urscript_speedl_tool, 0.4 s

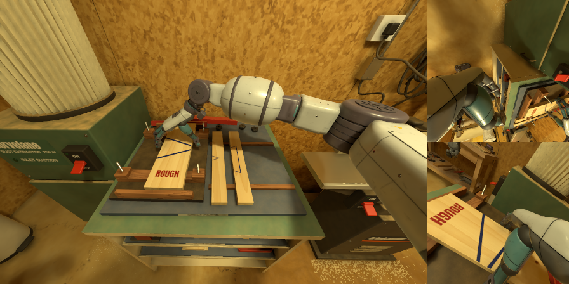R -151 406 464, 0 100 -3, -100 0 -1, 119, tips 21 -26 145, 30 143 145, 6 143 147. L -474 347 39, 86 0 51, 0 -100 0, 45, tips 21 -25 153, 30 -90 154, 6 -90 155. Base. Head 0 40. Camera 1260, 0 64 77, 100 0 0

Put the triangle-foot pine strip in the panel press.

speedl(in_tool([0.002, 0.000, -0.070, 0.00, 0.00, 0.00]), a=5) # right
rq_move(0) # right
set_thumb([0.001, 0.000, 0.002]) # right
set_index([0.000, -0.003, 0.003]) # right
set_middle([0.000, 0.000, 0.000]) # right
speedl(in_tool([0.000, 0.000, 0.000, 0.00, 0.00, 0.00]), a=5) # left
rq_move(158) # left
set_thumb([0.000, 0.000, 0.000]) # left
set_index([0.000, 0.000, 0.000]) # left
set_middle([0.000, 0.000, 0.000]) # left
set_base([0.000, 0.000, 0.000])
set_head([0.00, 0.00])
